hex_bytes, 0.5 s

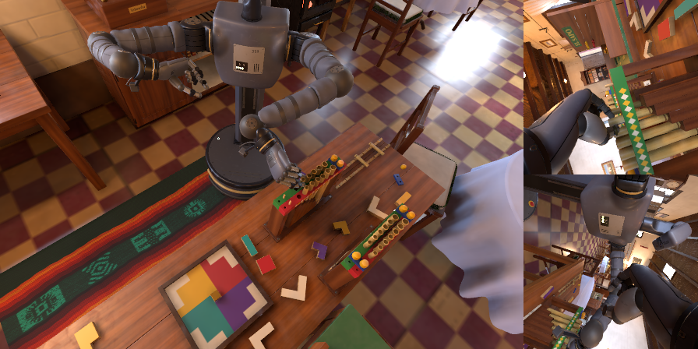R -143 609 687, 82 44 -37, 42 -2 91, 14, tips 15 27 124, 15 67 125, 6 43 74, -10 40 66, -21 39 60. L 177 715 436, 90 43 -10, 9 6 99, 4, tips 15 -34 124, 16 -62 125, 7 -45 63, -10 -43 56, -22 -41 51. Base. Camera 1730, 7 84 53, 100 -8 0

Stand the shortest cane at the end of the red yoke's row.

800800800800800800DB0800800800800800800800800800800800800800800800820805809800800800EAB7FC83280180080080080080783B8028178367F77FC81E800800800
